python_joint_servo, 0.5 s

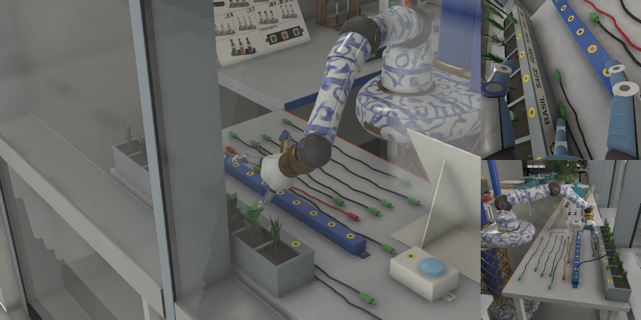R joints -22 71 5 57 -53 81 -69, 634 61 88, 7 -77 -64, -41 56 -72, 142, tips 0 -82 146, 71 41 147, -71 41 147. Torso joints 575. Base. Camera 1569 1372 1013, -50 -73 -47, -81 58 -5
arm.servo_j([-0.384, 1.231, 0.095, 0.987, -0.921, 1.422, -1.212])
arm.gripper.move(0.142)
arm.move_thumb(0.000, -0.082, 0.146)
arm.move_index(0.071, 0.041, 0.147)
arm.move_middle(-0.071, 0.041, 0.147)
torso.move(0.575)
base.move(0.000, 0.000, 0.000)

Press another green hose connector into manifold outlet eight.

arm.servo_j([-0.387, 1.281, 0.090, 0.956, -0.924, 1.403, -1.199])
